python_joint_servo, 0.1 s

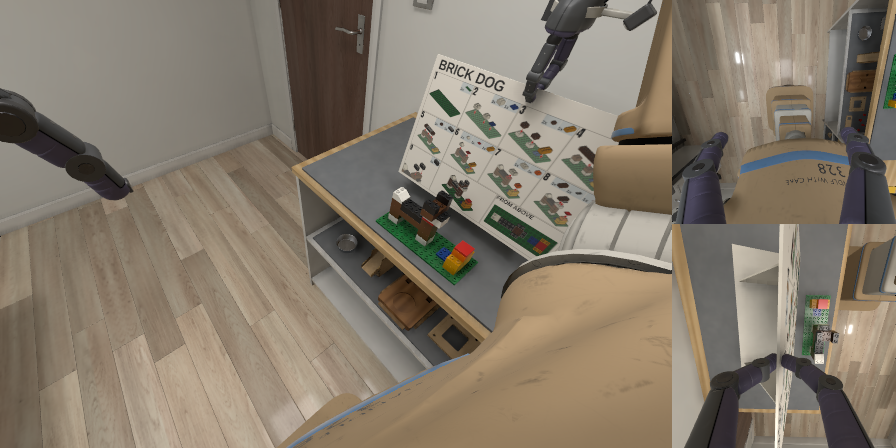R joints 153 24 105 73 59 65 72, 262 -639 363, 0 0 -100, 0 100 0, 0, tips 0 -12 145, 0 3 146. L joints 170 -5 -123 84 -51 82 -84, 278 51 466, 0 0 -100, 0 -100 0, 126, tips 0 75 146, 0 -74 147. Torso joints 509. Base. Head -38 48. Camera 83 -52 576, 53 -41 -74, -62 -79 0
right.servo_j([2.677, 0.411, 1.840, 1.276, 1.037, 1.142, 1.265])
right.gripper.move(0.000)
right.move_thumb(0.000, -0.012, 0.145)
right.move_index(0.000, 0.003, 0.146)
left.servo_j([2.969, -0.096, -2.145, 1.475, -0.893, 1.429, -1.464])
left.gripper.move(0.126)
left.move_thumb(0.000, 0.075, 0.146)
left.move_index(0.000, -0.074, 0.147)
torso.move(0.509)
base.move(0.000, 0.000, 0.000)
head.move(-0.663, 0.836)

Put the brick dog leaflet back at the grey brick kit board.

right.servo_j([2.678, 0.410, 1.840, 1.275, 1.037, 1.144, 1.265])
right.move_thumb(0.000, 0.001, 0.140)
right.move_index(0.000, -0.018, 0.133)
base.move(0.018, 0.000, -0.001)
